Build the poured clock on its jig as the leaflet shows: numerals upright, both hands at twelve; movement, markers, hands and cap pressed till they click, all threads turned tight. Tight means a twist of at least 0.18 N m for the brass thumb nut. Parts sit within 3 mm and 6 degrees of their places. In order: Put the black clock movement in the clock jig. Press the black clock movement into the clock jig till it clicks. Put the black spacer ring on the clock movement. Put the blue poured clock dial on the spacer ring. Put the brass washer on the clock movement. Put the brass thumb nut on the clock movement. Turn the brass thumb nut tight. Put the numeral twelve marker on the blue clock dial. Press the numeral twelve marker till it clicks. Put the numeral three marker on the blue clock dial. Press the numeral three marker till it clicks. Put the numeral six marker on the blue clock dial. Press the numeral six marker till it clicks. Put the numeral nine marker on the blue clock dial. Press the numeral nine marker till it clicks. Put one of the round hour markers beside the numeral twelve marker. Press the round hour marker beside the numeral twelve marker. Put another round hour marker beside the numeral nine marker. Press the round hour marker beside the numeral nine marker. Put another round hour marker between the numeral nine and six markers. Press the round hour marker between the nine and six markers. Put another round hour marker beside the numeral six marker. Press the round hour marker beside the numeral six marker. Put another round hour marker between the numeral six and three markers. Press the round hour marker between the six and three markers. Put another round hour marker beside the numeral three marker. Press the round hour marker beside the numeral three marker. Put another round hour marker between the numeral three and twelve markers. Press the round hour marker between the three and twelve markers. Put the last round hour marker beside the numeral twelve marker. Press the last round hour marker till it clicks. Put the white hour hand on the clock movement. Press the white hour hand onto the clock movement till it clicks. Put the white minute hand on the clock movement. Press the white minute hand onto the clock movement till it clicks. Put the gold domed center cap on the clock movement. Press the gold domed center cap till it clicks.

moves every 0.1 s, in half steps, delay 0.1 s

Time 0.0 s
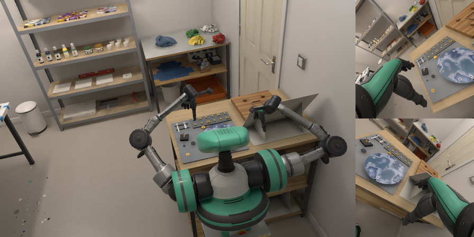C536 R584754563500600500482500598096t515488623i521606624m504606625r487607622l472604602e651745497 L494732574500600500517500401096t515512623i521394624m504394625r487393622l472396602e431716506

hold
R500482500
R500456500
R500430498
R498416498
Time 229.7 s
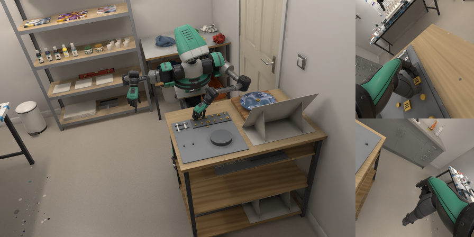C536 R400770661500600500486500401070t515488623i516602625m506544574r490540566l478539560e371764752 L503806662500600500599500517028t514475624i524432625m506432625r490460561l479460555e590777715

L500490500r500500501l500500501
L500490500t500501500r500500502l500500502
Lr500499503l500501502
Li500499500r500499503l500501503
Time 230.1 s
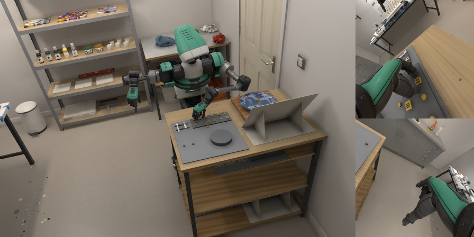C536 R400770661500600500486500401070t515488623i516602625m506544574r490540566l478539560e371764752 L503805661500600500599500517027t515474624i524432625m506432625r490460562l479460556e590777715

Lr500500502l500500502
Lr500500502l500500502
hold
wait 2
L499504502
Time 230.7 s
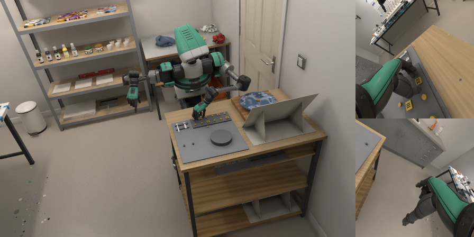C536 R400770661500600500486500401070t515488623i516602625m506544574r490540566l478539560e371764752 L503805661500600500599500517029t514475624i524431625m506432625r491460565l479461559e590776715

L499506502
L502508501
L502506501
L500506500
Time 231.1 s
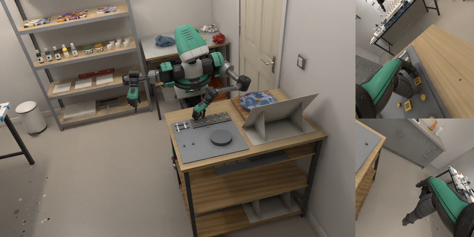C536 R400770661500600500486500401070t515488623i516602625m506544574r490540566l478539560e371764752 L503806662500600500599500517029t514475624i524431625m506432625r491460565l479461559e590777715

L500504500
L500500500t501500500
Lm500499500
Li500500501
Lm500499501
hold
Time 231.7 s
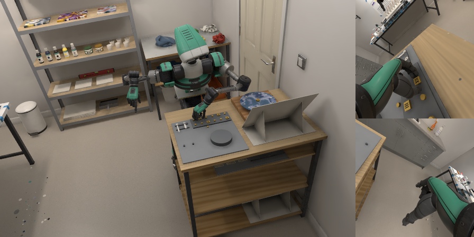C536 R400770661500600500486500401070t515488623i516602625m506544574r490540566l478539560e371764752 L503806662500600500599500517029t515475624i524431625m506431625r491460565l479461559e590777715

hold
Lt500498500i500504500m500503500
Lt500496501i500506500m500506500
Lt500496500i500507499
Lt500495500i500507500m500506500
Lt500495500i500506500m500506500
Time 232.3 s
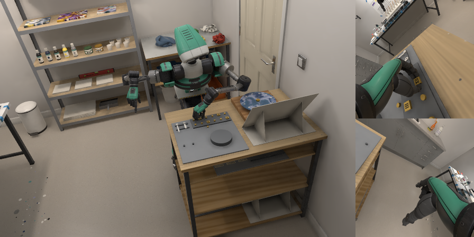C536 R399770661500600500486500401070t515488623i516602625m506544574r490540566l478539560e371764752 L503806662500600500599500517020t515472625i524437626m506436626r491460565l479461559e590777715

Lt499500500i500501500m500503500
Lt500495498i499503498m500502498
L502502501t501489497i499505498m500504498r499500498l500499498
Lt501485496i499507498m499506497r500500497l501500497
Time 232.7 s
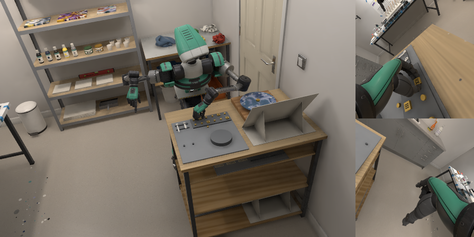C536 R399770661500600500486500401070t515488623i516602625m506544574r490540566l478539560e371764752 L503806662500600500599500517018t515471624i524439625m507438625r490460565l479461559e590777715

Lt501487496r500500497l501499497
Lt501487496i499508497m499507497r500500497l501499498
Lr500500497l500500498
Lr500500497l500500498
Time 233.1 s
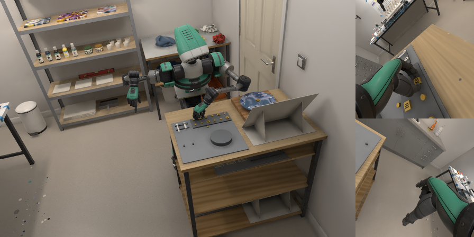C536 R399770661500600500486500401070t515488623i516602625m506544574r490540566l478539560e371764752 L503806662500600500599500517016t515470624i524439625m506438625r490459561l479460556e590777715

L500498500
L500492500i498507498r500499497l500499498
L500480500
L500466500
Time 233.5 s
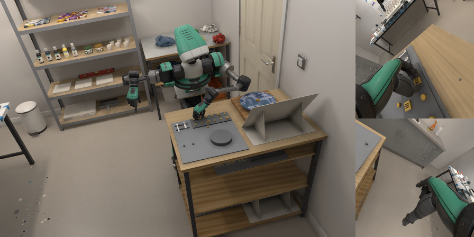C536 R400770661500600500486500401070t515488623i516602625m506544574r490540566l478539560e371764752 L503805662500600500599500517016t515470624i524439625m506439625r490459558l479459553e590777715

L504452502i499508498r499499498l500499498
L515436501
L535424501
L566444500
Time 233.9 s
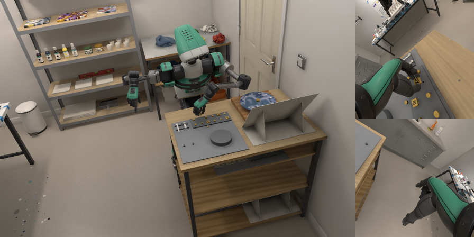C536 R399770661500600500486500401070t515488623i516602625m506544574r490540566l478539560e371764752 L505794662500600500599500517016t515470624i524439626m506439625r490458556l478458551e590773714

L596470499e548490534
L611492499e556498542
L615498499e552502544
L613500500e546504544
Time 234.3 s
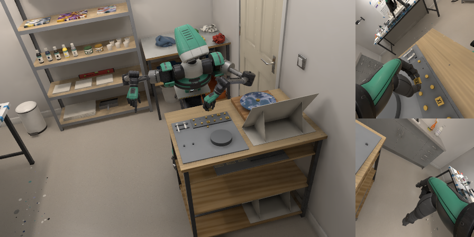C536 R400770661500600500486500401070t515488623i516602625m506544574r490540566l478539560e371764752 L525789661500600500598500517016t515470624i524439626m506439625r490458556l478458551e599770720

L611498499e541500544
L611500499e536498541
L612500497502498501500
L611498499
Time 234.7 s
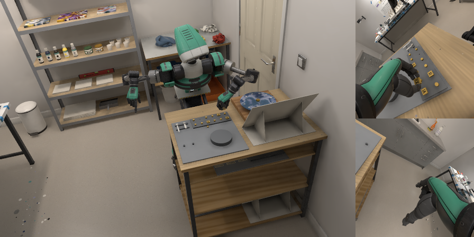C536 R400769661500600500486500401070t515488623i516602625m506544574r490540566l478539560e371764752 L548788660500600500598500517016t515470624i524439626m506439625r490458556l478458551e608771729

L613500500
L613500500
L611500499
L611498499e512486517
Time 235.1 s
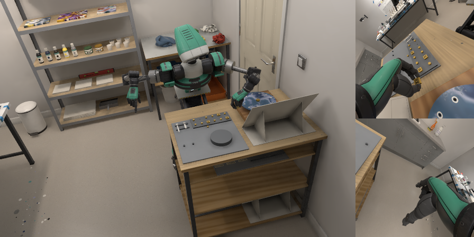C536 R400770661500600500486500401070t515488623i516602625m506544574r490540566l478539560e371764752 L572789660499600500598501518016t515470624i524439626m506439625r490458556l478458551e613771735

L611498499501498498500e508482511
L611498499e503484504
L611498499e496484494
L606502499e492484485
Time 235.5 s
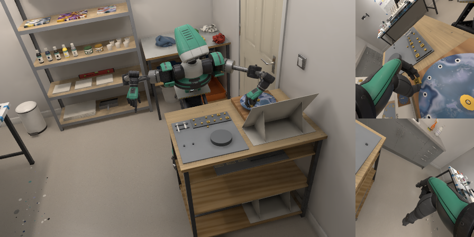C536 R400769661500600500486500401070t515488623i516602625m506544574r490540566l478539560e371764752 L596788659499600500598501519016t515470624i524439626m506439625r490458556l478458551e614768738

L598504499e487482481
L572510498e488484483
L545514499
L521510499499500497500
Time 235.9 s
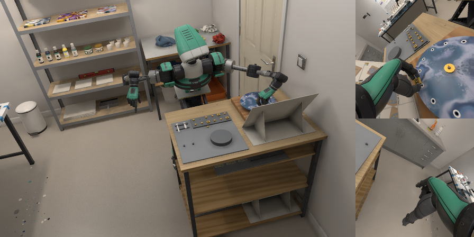C536 R400770661500600500486500401070t515488623i516602625m506544574r490540566l478539560e371764752 L614790659499600500598501519016t515470624i524439626m506439625r490458556l478458551e613764734

L507504499
hold
hold
hold
Lm500506498r500499500
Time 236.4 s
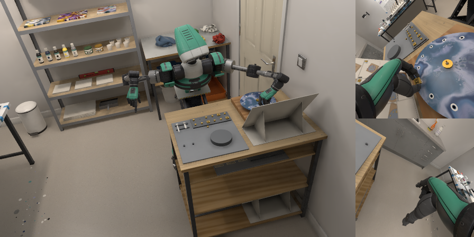C536 R400770661500600500486500401070t515488623i516602625m506544574r490540566l478539560e371764752 L616791658500600500598500519016t515470624i524439626m506439625r490458556l478458551e612764734

hold
hold
hold
L500502500500496500500
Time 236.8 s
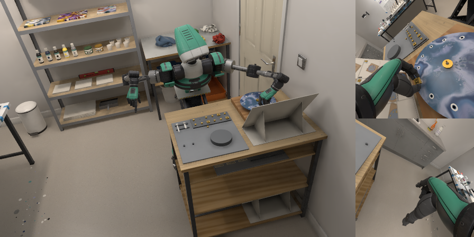C536 R400770661500600500486500401070t515488623i516602625m506544574r490540566l478539560e371764752 L616791658500600500598500519016t515470624i524439626m506439625r490457556l478458551e612764734

L496504503500492500500
L496508505500492500500
L496508503
L497508501
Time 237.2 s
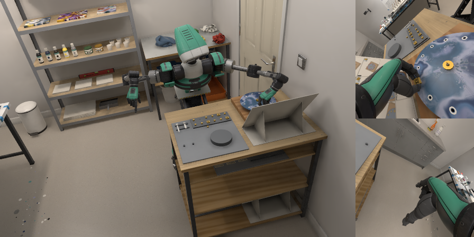C536 R400770661500600500486500401070t515488623i516602625m506544574r490540566l478539560e371764752 L615792659501600500597499524016t515470624i524439626m506439625r490457556l478458551e614766736

L500510500
L500510500
L500510500
L500508500
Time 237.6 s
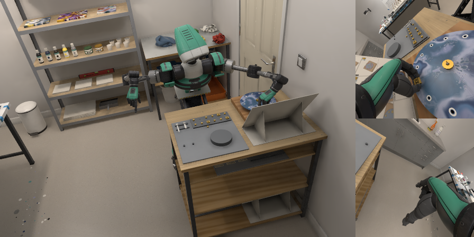C536 R400770661500600500486500401070t515488623i516602625m506544574r490540566l478539560e371764752 L615795659500600500597500524016t515470624i524439626m506439625r490457556l478458551e614767736

hold
L500500500
hold
hold
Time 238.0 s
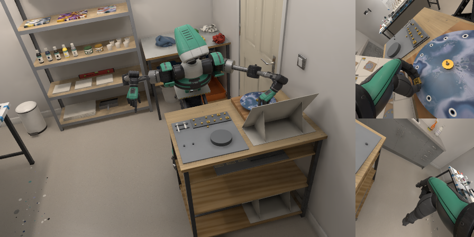C536 R399770661500600500486500401070t515488623i516602625m506544574r490540566l478539560e371764752 L615795659500600500597500524016t515471624i524440626m506439625r490457556l478458551e614767736

hold
hold
hold
L502500501t500493499i499504499m500503499
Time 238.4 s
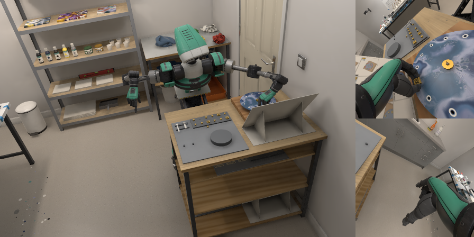C536 R399770661500600500486500401070t515488623i516602625m506544574r490540566l478539560e371764752 L615795659500600500597500524016t515471624i524440626m506439625r490457556l478458551e614767736

Lt500499500i500501500m500501500
Lt500501500i500499500m500499500
Lt500501500i500498500m500498500
Lt500502500i500498500m500498500
Lt500502500i500497500m500497500
Lt500503500i500497500m500497500
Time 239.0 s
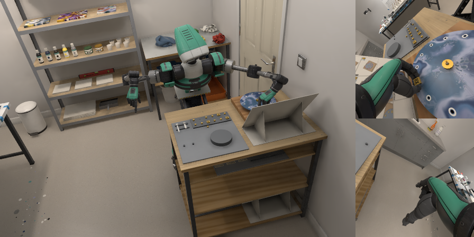C536 R400770661500600500486500401070t515488623i516602625m506544574r490540566l478539560e371764752 L615795659500600500597500524021t515473625i524437626m506437626r490457556l478458551e614767736

Lt500501500i500496500m500497500
Lm500498500r500501501l500501501
Li500497500m500498500r500503503l500500503
L500494500r500502506l500501503
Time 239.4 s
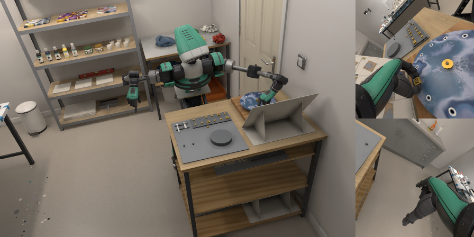C536 R400770661500600500486500401070t515488623i516602625m506544574r490540566l478539560e371764752 L615795659500600500597500524026t514475625i524433626m506433626r490458556l478458551e614767736

L500482500i500499500l501502506
L496476500r500500503l501501503
L489482499r500500502l500500503
L482494496r500500502l500500502
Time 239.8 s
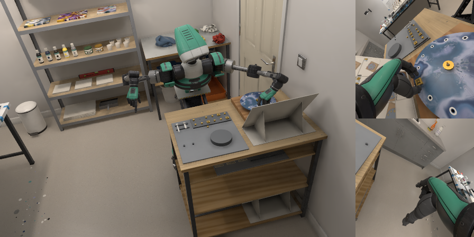C536 R400770661500600500486500401070t515488623i516602625m506544574r490540566l478539560e371764752 L615792659500600500597500524028t514475625i524432626m506432626r490460562l478460557e614766736

L475500493r500500502
L475504493r500500502
L484506497r500500502l501500501
L494506499
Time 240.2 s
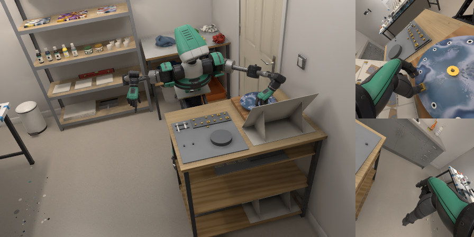C536 R400770661500600500486500401070t515488623i516602625m506544574r490540566l478539560e371764752 L610791658500600500597500524028t514475625i524432626m506432626r490460565l478460559e613766736

L500508500l500501501
L502508501
L502512501
L500516500t501500500
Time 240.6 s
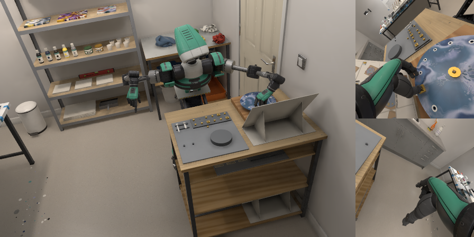C536 R399769662500600500486500401070t515488623i516602625m506544574r490540566l478539560e371764752 L609792658500600500597500524028t514475624i524432626m506432626r490460566l478461560e614767736

L500518500
L503520499t501499500
hold
hold
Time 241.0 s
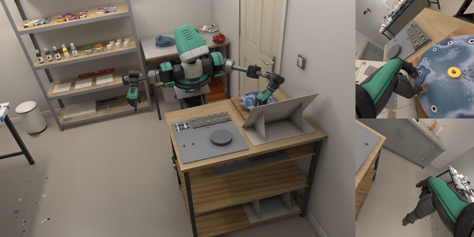C536 R399770662500600500486500401070t515488623i516602625m506544574r490540566l478539560e371764752 L609793658501600499597499524027t514474624i524432626m506432626r490460566l478461560e614767736

hold
Lt502500501
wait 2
L503504499
L500494500
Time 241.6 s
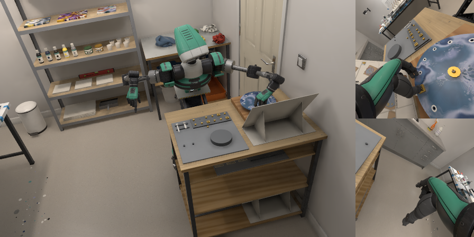C536 R399770662500600500486500401070t515488623i516602625m506544574r490540566l478539560e371764752 L609793658501600500597499524027t514474624i524432626m506432626r490460566l478461560e614767736

L485486499t503500501
L463482498t502501500m500499500
L434488495t500501500
L409496492500502500500t498501499e500508500
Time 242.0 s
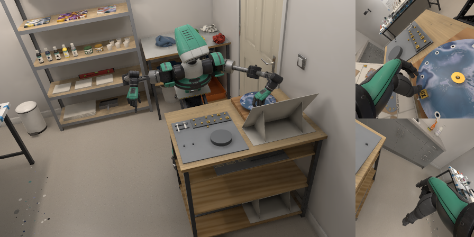C536 R400769661500600500486500401070t515488623i516602625m506544574r490540566l478539560e371764752 L604790657501600500597499524028t517475625i524432626m506431626r490460566l478461560e614767736

L394500490e497508496
L392500489e494508490
L390500490499502502500e488510483
L390500490e484510477
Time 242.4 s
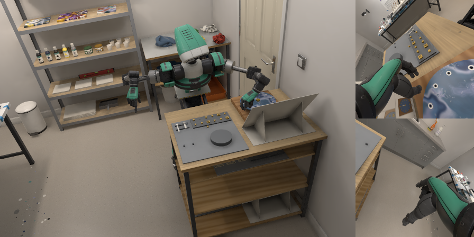C536 R400769661500600500486500401070t515488623i516602625m506544574r490540566l478539560e371764752 L580790655501600500598499522029t515475624i524432626m506431626r490460566l478461560e612770734

L390500490499502502500e480508473
L390500490e476506467
L390500490500502500500e472502465
L390500490500502500500
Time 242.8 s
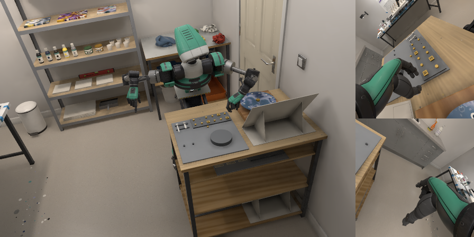C536 R400770661500600500486500401070t515488623i516602625m506544574r490540566l478539560e371764752 L556790654501600500598499521029t515475624i524432626m506431626r490460566l478461560e607771728

L390500490499502502500
L390500490499502502500
L390502490
L394506490500502500500e453496460
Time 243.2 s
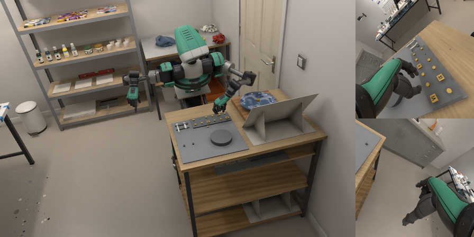C536 R400769661500600500486500401070t515488623i516602625m506544574r490540566l478539560e371764752 L536790652500600500598500519029t515475624i524432626m506431626r490460566l478461560e601771722

L407528491e459504470
L427550495
L459554498499502502500
L485544499
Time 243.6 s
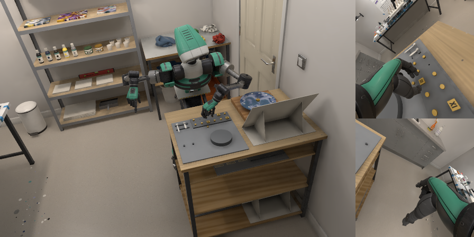C536 R399770661500600500486500401070t515488623i516602625m506544574r490540566l478539560e371764752 L518797651501600501598499518029t515475624i524432626m506431626r490460566l478461560e592773715

L498526499
L500512500
hold
hold
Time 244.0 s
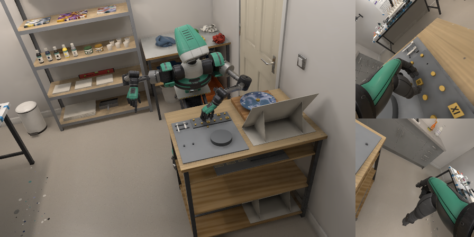C536 R400770661500600500486500401070t515488623i516602625m506544574r490540566l478539560e371764752 L517802651500600500598500518029t515475624i524432626m506431626r490460566l478461560e591776715

L502500501
hold
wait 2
L500502500
L500506500
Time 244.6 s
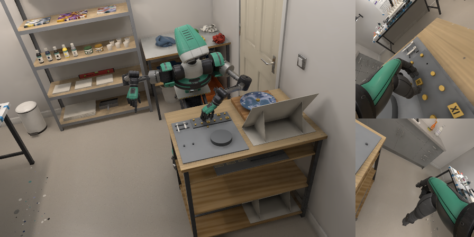C536 R400770661500600500486500401070t515488623i516602625m506544574r490540566l478539560e371764752 L517802651500600500598500518029t515475624i524432626m506431626r490460566l478461560e591776715

L501510498
L501510498
L500510500
L500510500
